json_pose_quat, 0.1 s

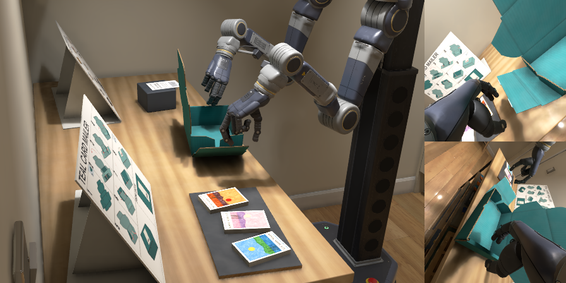R 496 -64 941, 34 -20 -92, 30 95 -10, 43, tips 15 18 124, 24 76 126, 6 76 125, -10 40 66, -21 39 60. L 519 300 962, -5 8 -100, -99 14 6, 52, tips 15 -14 124, 24 -80 126, 6 -80 125, -10 -40 66, -21 -39 60. Base. Camera 970 1481 1544, -27 -86 -43, -96 28 3
{"right": {"position": [0.496, -0.064, 0.941], "rotation": [0.185, 0.139, 0.970, -0.078], "gripper": 0.043, "thumb": [0.015, 0.018, 0.124], "index": [0.024, 0.076, 0.126], "middle": [0.006, 0.076, 0.125], "ring": [-0.010, 0.040, 0.066], "little": [-0.021, 0.039, 0.060]}, "left": {"position": [0.519, 0.300, 0.962], "rotation": [0.005, -0.655, 0.754, 0.047], "gripper": 0.052, "thumb": [0.015, -0.014, 0.124], "index": [0.024, -0.080, 0.126], "middle": [0.006, -0.080, 0.125], "ring": [-0.010, -0.040, 0.066], "little": [-0.021, -0.039, 0.060]}, "base": [0.000, 0.000, 0.000]}

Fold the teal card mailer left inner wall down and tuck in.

{"right": {"position": [0.502, -0.067, 0.918], "rotation": [0.202, 0.090, 0.972, -0.076], "gripper": 0.033, "thumb": [0.015, 0.022, 0.124], "index": [0.024, 0.070, 0.126], "middle": [0.006, 0.070, 0.125], "ring": [-0.010, 0.040, 0.067]}, "left": {"position": [0.518, 0.301, 0.951], "rotation": [-0.001, -0.654, 0.755, 0.044], "thumb": [0.015, -0.013, 0.124], "index": [0.024, -0.081, 0.126], "middle": [0.006, -0.081, 0.125], "ring": [-0.010, -0.040, 0.065], "little": [-0.021, -0.039, 0.059]}}
